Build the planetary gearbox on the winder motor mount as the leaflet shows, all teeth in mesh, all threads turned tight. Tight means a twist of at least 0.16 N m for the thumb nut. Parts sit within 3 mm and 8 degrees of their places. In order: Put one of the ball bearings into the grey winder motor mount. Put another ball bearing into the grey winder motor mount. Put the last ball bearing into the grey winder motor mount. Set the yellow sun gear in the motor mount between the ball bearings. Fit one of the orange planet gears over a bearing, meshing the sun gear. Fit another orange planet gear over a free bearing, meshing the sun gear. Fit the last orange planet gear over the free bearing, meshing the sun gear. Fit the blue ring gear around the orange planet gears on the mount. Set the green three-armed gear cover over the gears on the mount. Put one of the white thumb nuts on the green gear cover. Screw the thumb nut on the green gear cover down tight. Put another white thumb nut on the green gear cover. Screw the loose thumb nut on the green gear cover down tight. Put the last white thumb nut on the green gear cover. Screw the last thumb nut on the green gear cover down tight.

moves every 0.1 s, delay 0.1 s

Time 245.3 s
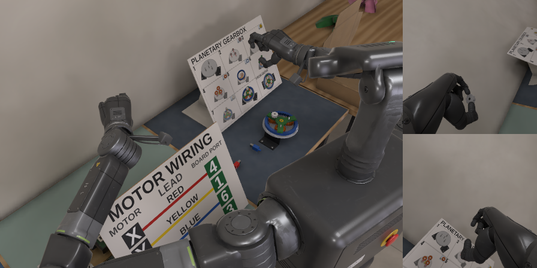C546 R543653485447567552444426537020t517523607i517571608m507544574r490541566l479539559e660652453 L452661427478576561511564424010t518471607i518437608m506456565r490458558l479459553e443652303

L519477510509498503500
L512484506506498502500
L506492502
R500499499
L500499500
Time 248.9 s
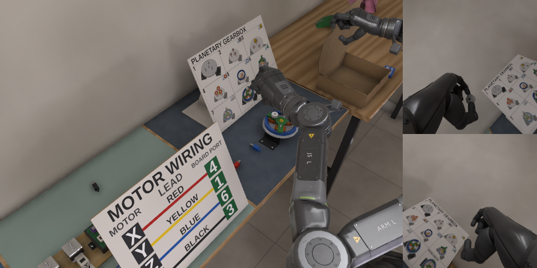C546 R612653515436567538436426523020t517523607i517571608m507544574r490541566l479539559e731652511 L543653443457567560526573437010t518471607i518437608m506456565r490458558l479459553e553654320

B493479508
B496487504
hold
hold
hold
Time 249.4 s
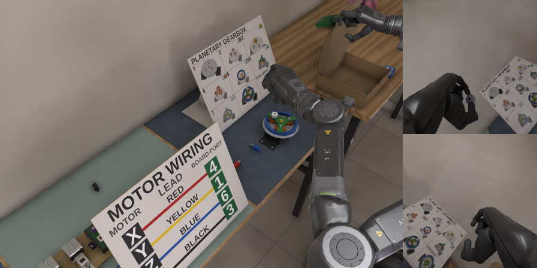C546 R617653518436567537436426521020t517523607i517571608m507544574r490541566l479539559e737652518 L549653444456567560527573438010t518471607i518437608m506456565r490458558l479459553e563653323

hold
hold
hold
hold
hold
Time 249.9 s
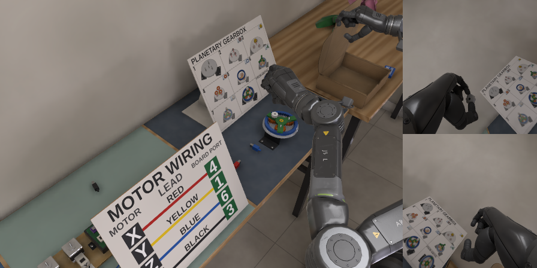C546 R616653518436567537436426521020t517523607i517571608m507544574r490541566l479539559e737652518 L548653444456567560527573438010t518471607i518437608m506456565r490458558l479459553e563654323

hold
hold
B499500502
B499500503
hold
hold
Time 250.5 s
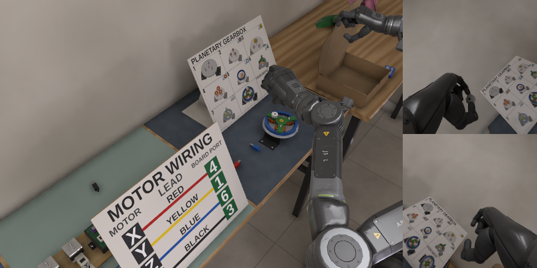C546 R616653517436567537435427521020t517523607i517571608m507544574r490541566l479539559e737652518 L548653443456567559528573438010t518471607i518437608m506456565r490458558l479459553e564654322

hold
L502503503498500499500
L506507507496500498500
L512514515493501496500
L516521522490501493500
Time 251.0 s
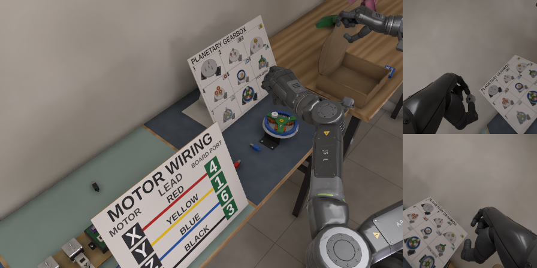C546 R615653517436567537435427521020t517523607i517571608m507544574r490541566l479539559e737652518 L549654444457569558529571436010t518471607i518437608m506456565r490458558l479459553e563654324

L520528529487502491500
L523532532485502490500
L525534534484502490500
L525535534484502489500e493503554
L525535535484502489500e496501555
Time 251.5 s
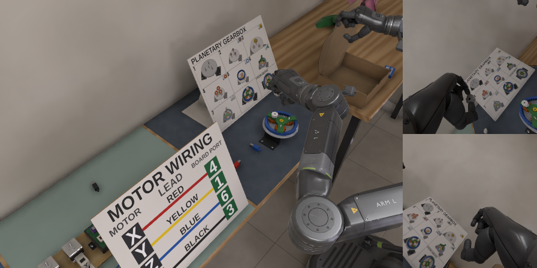C546 R615653517436567537435427521020t517523607i517571608m507544574r490541566l479539559e737652518 L559668457469585543536552422010t518471607i518437608m506456565r490458558l479459553e557657343

L525535534484502489500t500498498i500503499e499500553
L525535534484502489500t500497498i500504499r500499499e503504554
L525535534484502489500t500496497i500505498m500499499r500499498l500500499e507506553
L524536533485502490500i501506497e510507551
L523537531486502491500t500495497i501507497m500499498l500499499
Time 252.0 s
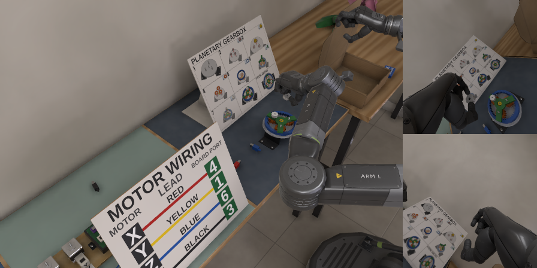C546 R615653518436567537435427521020t517523607i517571608m507544574r490541566l479539559e737652518 L571686473488597518540522411010t518471606i518436608m506456565r490458558l478459552e557658369

L518539525488501492500t500494497i501508497
L514539518491501494500r500499499
L508536510
L504531504498500498500t500497498i501505498
L501522500500500499500t500499498i501503498
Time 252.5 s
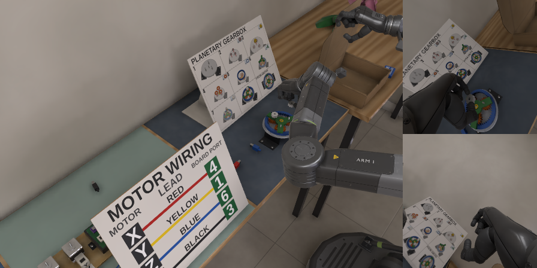C546 R616653518436567537435427521020t517523607i517571608m507544574r490541566l479539559e737652518 L580705484500600500539500408010t518471607i518436608m506455563r490457556l478458551e563664386

L500516499m500501501r500501501
L500509499m500501502l501501501
L500506499i500503499
L500503499
L500502498
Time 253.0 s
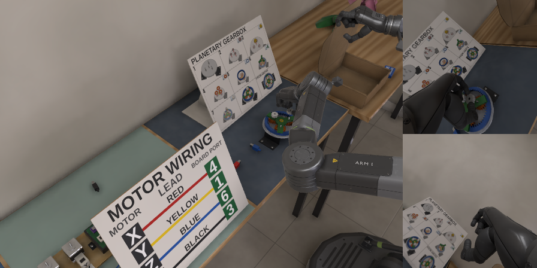C546 R616653518436567537436427521020t517523607i517571608m507544574r490541566l479539559e737652518 L580713485500600500539500408010t518471606i518436608m506456564r490458557l479459552e564668386

hold
L500500498
hold
L500499499
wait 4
L500498498
hold
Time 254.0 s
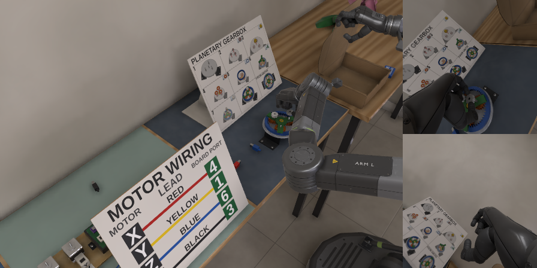C546 R616653518436567537435427521020t517523607i517571608m507544574r490541566l479539559e737652518 L580714484500600500539500408010t518471606i518436608m506456565r490458557l479459552e564669386

L500498498
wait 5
L500499499501500502500e499497500
L500500499503500504500
L501501500503500504500
L501503499
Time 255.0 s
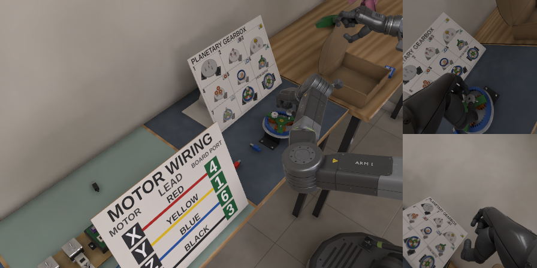C546 R616653518436567537435427521020t517523607i517571608m507544574r490541566l479539559e737652518 L580714485497600502539503408010t518471606i518436608m506456565r490458557l479459552e564668386

L501504499
L500505499
L500505499
L500505499
L500505499
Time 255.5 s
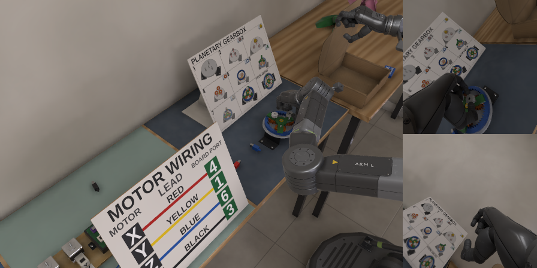C546 R616653518436567537435427521020t517523607i517571608m507544574r490541566l479539559e737652518 L580717485496600503539504408010t518471606i518436608m506456565r490458557l479459552e564670386

L500505499
L500504498t499499499i501504498r500500501l500500501
L500503498
L500503498i501505498
L500502499i500503500
